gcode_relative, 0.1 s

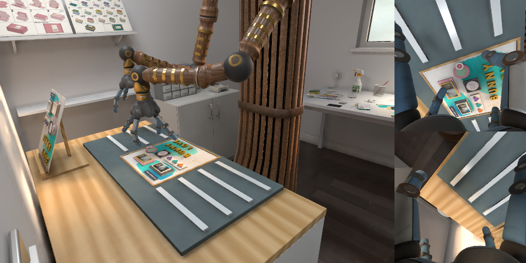R 523 -431 156, 0 0 -100, 100 0 0, 195, tips 0 -110 179, 146 0 158, 0 109 178, -146 0 158. L 603 -121 80, 1 0 -100, -91 -43 0, 127, tips 0 78 179, 146 0 157, 0 -68 179, -146 0 158. Base. Camera 1046 874 505, -55 -75 -36, -79 60 -6

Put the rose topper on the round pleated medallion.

T2 G91 G1 X0.1 Y-0.8 Z-1.2 A0.0 B0.0 C0.0 S108.9
T2 M100 (thumb) 0.0 -2.0 0.0
T2 M100 (middle) 0.0 3.4 0.0
